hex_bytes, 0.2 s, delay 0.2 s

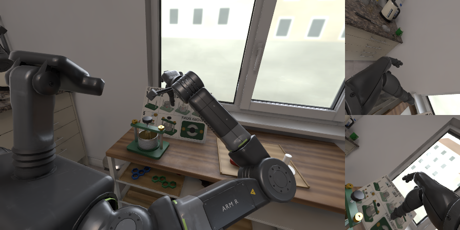R -12 191 633, -5 72 69, -33 -67 67, 96, tips 15 -12 123, 23 106 124, 6 106 125, -10 40 66, -21 39 59. L -537 126 741, 58 22 78, 80 -30 -52, 96, tips 15 12 123, 23 -106 124, 6 -106 125, -10 -40 66, -22 -39 60. Base. Camera 539, 1 43 90, 100 -3 0

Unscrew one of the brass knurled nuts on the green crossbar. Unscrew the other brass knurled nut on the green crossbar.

88270B849A1583C98A000800800800800800800800800800800800800800800800800800800800800800000800800800800800800800800800800800800800800800800800800
